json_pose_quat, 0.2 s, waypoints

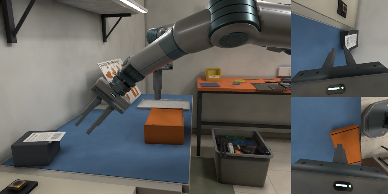R 693 -40 141, -2 9 -100, -94 35 5, 0. L 904 258 103, 66 17 -73, 69 23 68, 35. Base. Camera 562 947 374, 18 -96 -23, -98 -18 -2
{"right": {"position": [0.693, -0.040, 0.141], "rotation": [0.019, -0.569, 0.821, 0.043], "gripper": 0.000}, "left": {"position": [0.904, 0.258, 0.103], "rotation": [0.234, 0.552, 0.749, 0.284], "gripper": 0.035}, "base": [0.000, 0.000, 0.000]}

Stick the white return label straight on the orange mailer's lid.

{"right": {"position": [0.695, -0.051, 0.145], "rotation": [0.009, -0.653, 0.757, 0.021]}, "left": {"position": [0.934, 0.272, 0.090], "rotation": [0.236, 0.568, 0.730, 0.300]}}
